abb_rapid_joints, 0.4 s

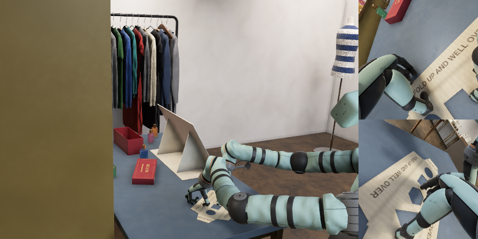R joints 80 27 -38 55 117 -99 -31, 627 -45 8, 0 -1 -100, -9 100 -1, 63, tips 13 -12 102, 12 91 103, 5 37 62. L joints 87 30 -58 65 76 -93 85, 679 64 2, -15 -2 -99, -98 -9 15, 25, tips 13 -13 90, 13 -66 91, 5 -37 63. Torso joints 139. Base. Camera 39 1166 707, 54 -80 -27, -82 -57 3
T_ROB_R: MoveAbsJ [80.4,26.6,-38.0,54.8,116.8,-98.7,-31.3], vmax, fine, tool0;
T_ROB_R: g_MoveTo 63.0;
T_ROB_R: Set_thumb [12.7,-11.9,101.7];
T_ROB_R: Set_index [12.5,90.6,103.1];
T_ROB_R: Set_middle [5.3,37.0,62.0];
T_ROB_L: MoveAbsJ [86.7,29.5,-58.0,65.3,76.4,-92.7,84.9], vmax, fine, tool0;
T_ROB_L: g_MoveTo 25.4;
T_ROB_L: Set_thumb [13.2,-13.2,90.4];
T_ROB_L: Set_index [13.2,-65.8,91.0];
T_ROB_L: Set_middle [5.3,-36.5,62.8];
Set_torso [139.2];
Set_base [0.0,0.0,0.0];

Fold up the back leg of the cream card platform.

T_ROB_R: MoveAbsJ [79.9,25.8,-38.7,53.7,115.2,-98.0,-32.2], vmax, fine, tool0;
T_ROB_R: g_MoveTo 47.8;
T_ROB_R: Set_thumb [13.7,-3.9,103.7];
T_ROB_R: Set_index [15.6,83.5,105.1];
T_ROB_R: Set_middle [5.3,37.1,61.9];
T_ROB_L: MoveAbsJ [86.7,29.2,-57.9,64.5,76.2,-92.2,84.3], vmax, fine, tool0;
T_ROB_L: g_MoveTo 25.5;
T_ROB_L: Set_thumb [13.1,-13.1,90.4];
T_ROB_L: Set_index [13.3,-66.3,91.3];
T_ROB_L: Set_middle [5.6,-36.5,62.3];
Set_torso [137.9];
Set_base [0.2,0.1,0.0];
